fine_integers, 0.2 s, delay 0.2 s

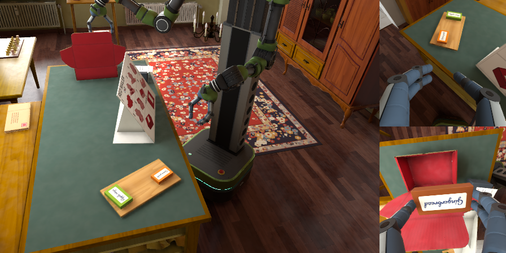R 390 -664 273, 7 10 -99, -81 59 1, 102, tips 0 -59 145, 12 60 146, -12 60 147. L 583 182 170, 66 3 -75, 3 -100 -2, 40, tips 0 29 145, 12 -28 147, -12 -28 147. Base. Camera 1467 765 942, -65 -45 -61, -61 79 6
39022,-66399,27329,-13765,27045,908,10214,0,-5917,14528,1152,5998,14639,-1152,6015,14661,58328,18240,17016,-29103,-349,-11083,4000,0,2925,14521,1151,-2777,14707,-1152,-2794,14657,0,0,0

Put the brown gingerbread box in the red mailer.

41215,-66270,16986,-13761,27052,846,8716,0,-4874,14640,1152,4962,14750,-1152,5189,14766,58345,18257,16988,-29119,-353,-11063,4018,0,2917,14540,1151,-2765,14711,-1152,-2731,14638,-14,-12,-1
